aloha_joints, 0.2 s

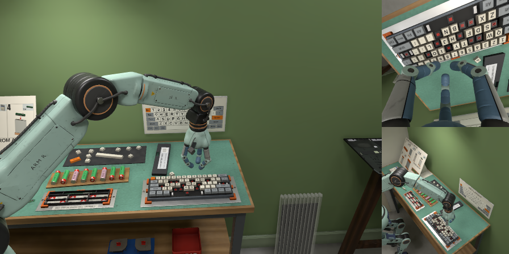R joints 43 41 65 8 68 -99, 438 -419 88, -1 1 -100, 60 80 0, 22, tips 0 -20 147, 16 10 146, -16 9 147. Torso joints 180. Base. Camera -372 -505 716, 86 11 -50, 14 -99 1
[0.754, 0.711, 1.133, 0.140, 1.180, -1.734, 0.16, 0.000, -0.020, 0.147, 0.016, 0.010, 0.146, -0.016, 0.009, 0.147, 0.180, 0.000, 0.000, 0.000]

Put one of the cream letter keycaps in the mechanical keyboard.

[0.706, 0.660, 1.207, 0.135, 1.150, -1.749, 0.25, 0.000, -0.026, 0.146, 0.022, 0.013, 0.147, -0.023, 0.013, 0.147, 0.180, 0.000, 0.000, 0.000]
